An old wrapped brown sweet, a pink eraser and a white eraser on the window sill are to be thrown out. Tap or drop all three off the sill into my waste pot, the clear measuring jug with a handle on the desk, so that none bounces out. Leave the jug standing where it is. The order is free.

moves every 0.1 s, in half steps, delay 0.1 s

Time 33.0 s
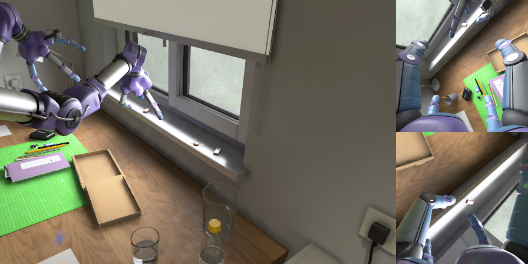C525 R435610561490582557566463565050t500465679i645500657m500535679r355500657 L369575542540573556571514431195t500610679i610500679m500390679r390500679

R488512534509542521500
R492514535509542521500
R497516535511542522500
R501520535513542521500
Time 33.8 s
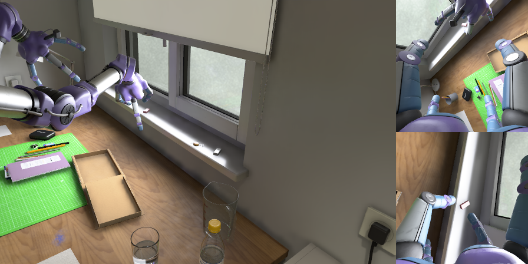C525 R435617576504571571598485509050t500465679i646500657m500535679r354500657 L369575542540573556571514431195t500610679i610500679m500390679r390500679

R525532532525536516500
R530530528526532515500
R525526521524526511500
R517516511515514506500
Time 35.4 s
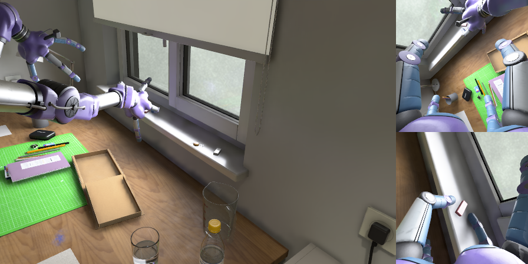C525 R443630584518551584598500479049t500465679i646500657m500535679r354500657 L369575542540573556571514431195t500610679i610500679m500390679r390500679

Rt500504500m500495500
hold
Rt500504500
Rt500505500m500495500
Rt500505500m500495500
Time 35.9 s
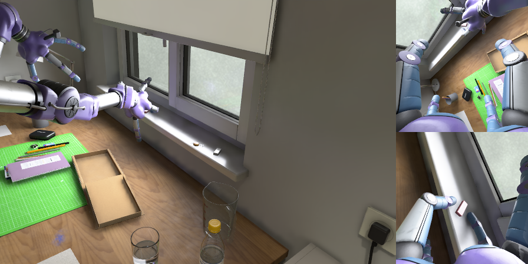C525 R443630584518551584598500479042t500469679i646500657m500530679r354500657 L369575542540573556571514431195t500610679i610500679m500390679r390500679

Rt500505500m500495500
Rt500505500m500495500
Rt500505500m500495500
Rt500505500m500495500
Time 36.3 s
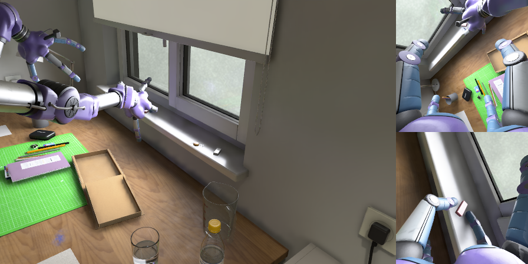C525 R443630584518551584598500479031t500474679i646500657m500525679r354500657 L369575542540573556571514431195t500610679i610500679m500390679r390500679

Rt500506500m500494500
Rt500506500m500494500
Rt500506500m500494500
Rt500506499m500494499
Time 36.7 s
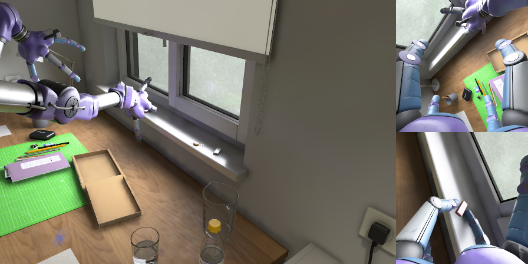C525 R443630584518551584598500479018t500480680i646500657m500518679r354500657 L369575542540573556571514431195t500610679i610500679m500390679r390500679

Rt500507499m500494499
Rt500504498i500500501m500495497r500500501
Rt500506496i498500502m499490494r502500502
Rt500508494i493500506m499486491r507500506
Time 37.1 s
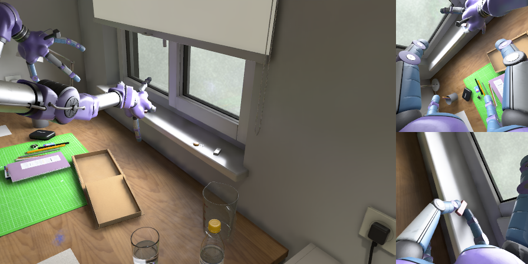C525 R443630584518551584598500479014t500483680i647500657m501517680r353500657 L369575542540573556571514431195t500610679i610500679m500390679r390500679

Ri493500506r507500506
Rt500509495i492500506m500488493r508500506
Ri492500506m500488494r508500506
Ri492500506r508500506
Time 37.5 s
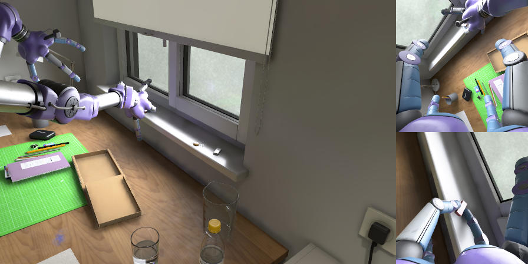C525 R443630584518551584598500479012t500483679i638500664m500515678r362500664 L369575542540573556571514431195t500610679i610500679m500390679r390500679

Ri492500505r508500505
Ri492500505r508500505
Ri492500505r508500505
Ri492500505r508500505
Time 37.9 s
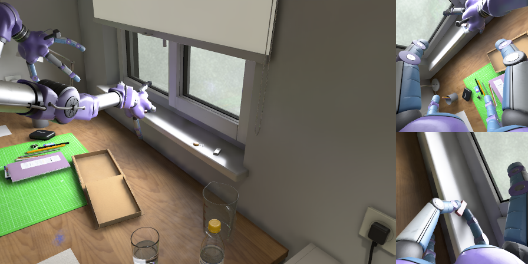C525 R443630584518551584598500479012t500483679i628500670m500515679r372500670 L369575542540573556571514431195t500610679i610500679m500390679r390500679

Ri491500505r509500505
hold
Ri494500503r506500503
hold
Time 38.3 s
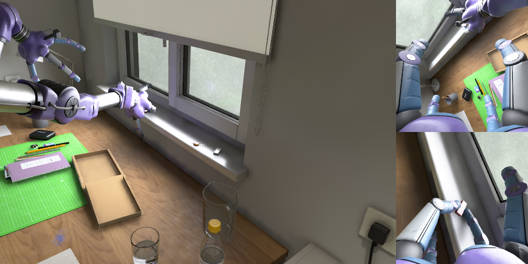C525 R443630584518551584598500479012t500483679i619500675m500515679r381500675 L369575542540573556571514431195t500610679i610500679m500390679r390500679

hold
R501488498496500500500
R502472497492500502500
R511468483491502504500t500507497i498500500m500489494r502500500
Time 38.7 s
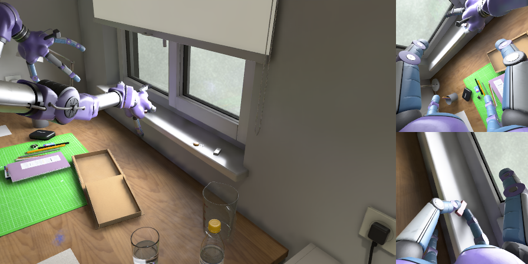C525 R443629584518553583598500479012t500483679i617500677m500515679r383500677 L369575542540573556571514431195t500610679i610500679m500390679r390500679

R524480465492506507500t500504498i500500499m500493496r500500499
R533492449491508509500i505500498r495500497
R540490435491510509500t500505498i507500497m500492496r493500497
R546492421489512508500t500507497i504500498m500490495r496500499
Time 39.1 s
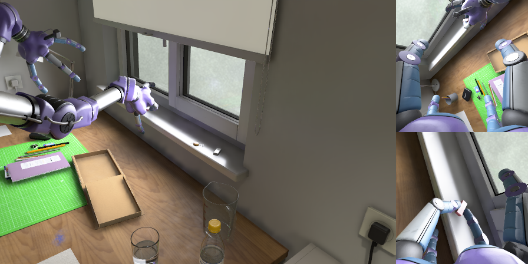C525 R448625576518559579597503475013t500483679i619500676m500516679r382500675 L369575542540573556571514431195t500610679i610500679m500390679r390500679

R553496408489514508500t500508496i498500501m500489494r501500501 L500500500
R556496403491514509500i496500502m500488493r504500502
R558498400491514509500t500508496i496500502m500487493r504500502
R556498399492514507500r503500501
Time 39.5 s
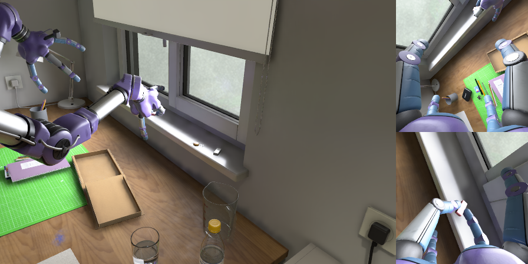C525 R459624556522566572594507466012t500483679i619500676m501516679r381500676 L369575542540573556571514431195t500610679i610500679m500390679r390500679

R556500399492514507500i498500501r503500501
R555502400492516507500
R554502399493516505500
R552504398493514505500
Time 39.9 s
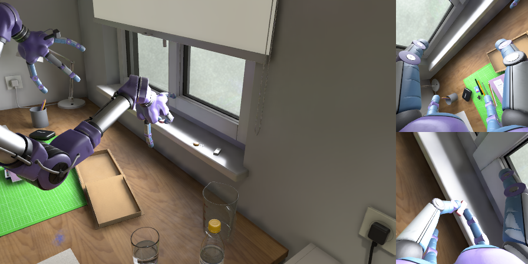C525 R471624535526570566589509456012t500483679i616500677m501515679r384500677 L369575542540573556571514431195t500610679i610500679m500390679r390500679

R551504396495514504500
R549502395495514504500
R548502394495514504500 L500500500
R548502396496514503500
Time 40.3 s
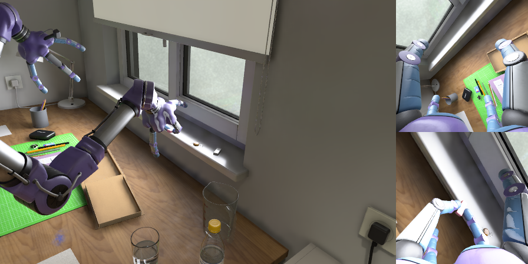C525 R481624513530573561584510447012t500483679i616500677m501515679r385500677 L369575542540573556571514431195t500610679i610500679m500390679r390500679

R551502396495514502500
R551502396495516502500
R555502398496516500500
R555504398496514500500
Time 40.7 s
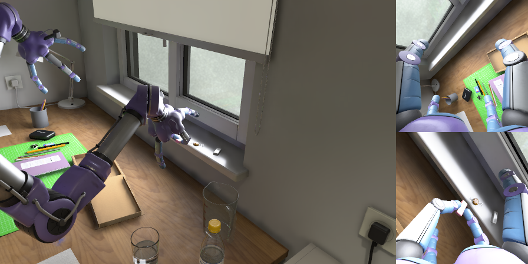C525 R491625491535575556578509438012t500483679i616500677m501515679r385500677 L369575542540573556571514431195t500610679i610500679m500390679r390500679

R555504400494514499500
R555504400494516499500
R555508400493516501500
R555512400493516501500
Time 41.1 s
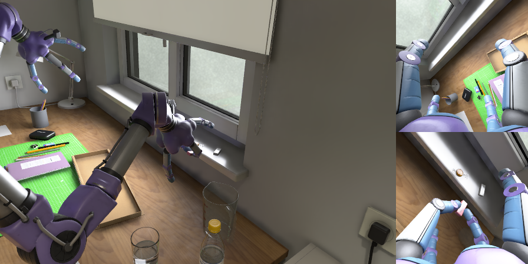C525 R503625470542576549571507430012t500483679i616500677m501515679r385500677 L369575542540573556571514431195t500610679i610500679m500390679r390500679

R555518400491516500500
R556522403490516501500
R556526407491516504500
R555528414491516504500
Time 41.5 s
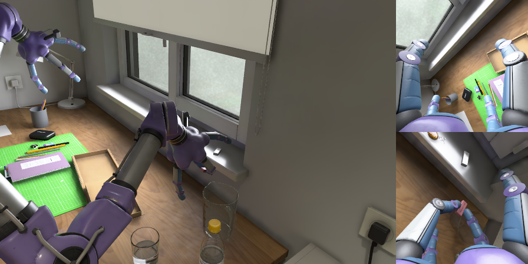C525 R515629450546579540563503422012t500483679i616500677m501515679r385500677 L369575542540573556571514431195t500610679i610500679m500390679r390500679

R543526430494514503500
R532520451495510502500
R517512473t500507496i499500500m499489494
Rt500505498i500500499m499493497r499500500
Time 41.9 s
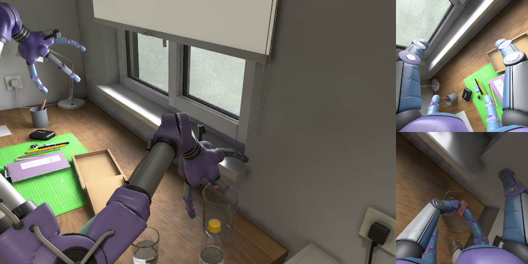C525 R523634437548582532555500417012t500483679i616500677m501515679r385500677 L369575542540573556571514431195t500610679i610500679m500390679r390500679

Rt500504498i505500498m499494497r495500498
Ri509500496r492500496
Ri509500496r491500496
Rt500503499i502500499m500496498r497500498
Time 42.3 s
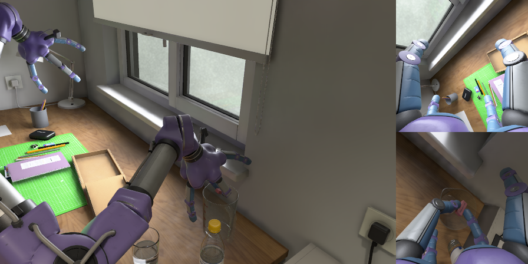C525 R523635436548582532555500417013t500483679i622500674m500516679r379500675 L369575542540573556571514431195t500610679i610500679m500390679r390500679

Rt500501500i496500502m500499500r504500502
Rt500498500i494500503m500502500r507500503
Rt500496500m500504500
Rt500492499i502500498m500508499r497500499
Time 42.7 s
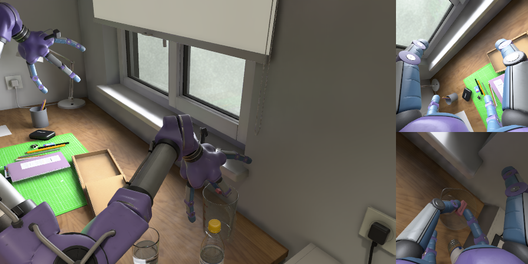C525 R523635436548582532556500417016t500482680i619500676m500518680r381500675 L369575542540573556571514431195t500610679i610500679m500390679r390500679

Rt500484499i515500491m500516499r486500492
Rt500488499i517500490m500514499r483500490
Ri516500490m500509500r484500489
Rt500499500i513500491r486500490
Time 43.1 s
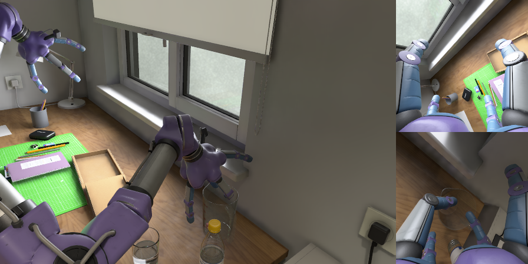C525 R523635436548582532556500417041t500468679i630500669m500529678r371500670 L369575542540573556571514431195t500610679i610500679m500390679r390500679

Ri511500492r489500492
Ri508500494r492500494
Ri504500496
R498496503r499500499
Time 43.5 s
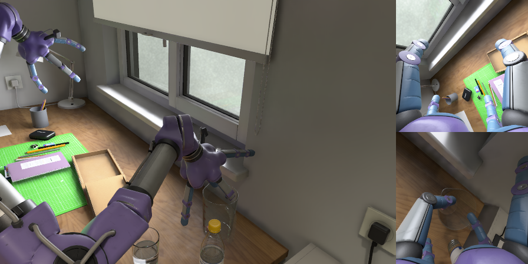C525 R523635436548582532556500417046t500467679i645500659m500533679r355500658 L369575542540573556571514431195t500610679i610500679m500390679r390500679

R492484510502498497500i501500499r499500499
R485468524507492492500i505500496
R474452543511484488500i505500496
R471450561514478487500
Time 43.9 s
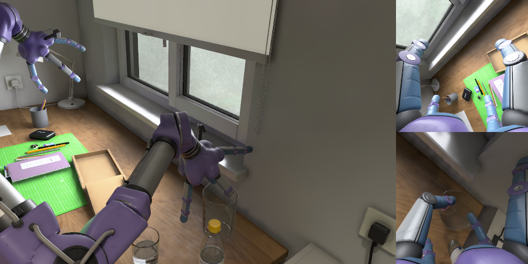C525 R521630439549579536559500419046t500467679i645500659m500533679r356500659 L369575542540573556571514431195t500610679i610500679m500390679r390500679

R475462582519474486500
R486476595522472485500
R497484601522472485500
R502486599521472482500
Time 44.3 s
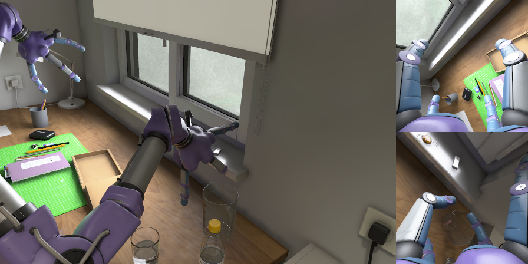C525 R517622457548568555573504432046t500467679i645500659m500533679r356500659 L369575542540573556571514431195t500610679i610500679m500390679r390500679

R500484598522472480500
R504490596522476480500
R519510590519482483500
R528526577514488487500
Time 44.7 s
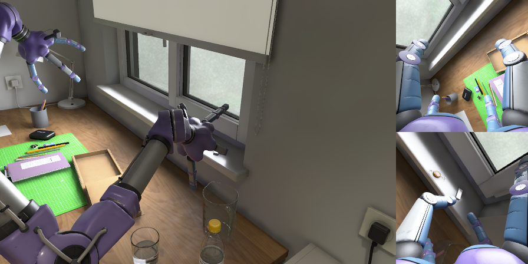C525 R517619478545553572584502446046t500467679i645500659m500533679r356500659 L369575542540573556571514431195t500610679i610500679m500390679r390500679

R526530556508492493500
R518524533505496496500
R510514515
hold
